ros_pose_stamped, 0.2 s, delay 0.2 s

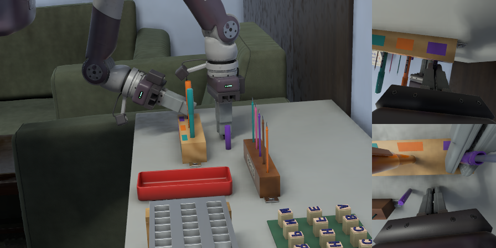R 528 -22 27, -1 0 -100, 2 100 0, 8. L 461 24 68, 84 -34 -43, 38 93 -1, 9. Base. Camera 165 -1286 466, 20 93 -31, 97 -23 -6
right_pose: {position: {x: 0.5277, y: -0.0224, z: 0.0270}, orientation: {x: -0.011, y: -1.000, z: 0.002, w: 0.003}}
right_gripper: {position: 0.0080}
left_pose: {position: {x: 0.4605, y: 0.0237, z: 0.0683}, orientation: {x: 0.161, y: 0.829, z: -0.106, w: 0.525}}
left_gripper: {position: 0.0086}
base: {forward: 0.0000, left: 0.0000, turn_left: 0.000}

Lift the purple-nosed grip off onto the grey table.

right_pose: {position: {x: 0.5284, y: -0.0221, z: 0.0259}, orientation: {x: -0.010, y: -1.000, z: 0.002, w: -0.002}}
right_gripper: {position: 0.0230}
left_gripper: {position: 0.0000}
